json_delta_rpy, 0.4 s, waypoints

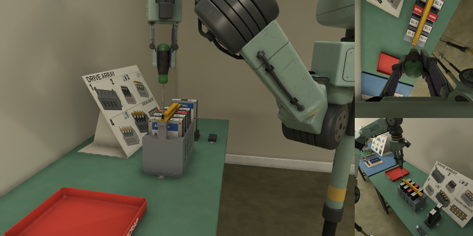R 593 -61 330, 2 -2 -100, -94 -35 -1, 31. Base. Camera 406 682 385, 19 -95 -27, -98 -20 1

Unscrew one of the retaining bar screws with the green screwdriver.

{"arm": {"position": {"x": -0.6, "y": -1.7, "z": -3.0}, "rotation": {"roll": -0.3, "pitch": 2.2, "yaw": 57.2}, "grip": 0.01}, "base": {"forward": 0.1, "left": 0.0, "turn_left": 0.0}}
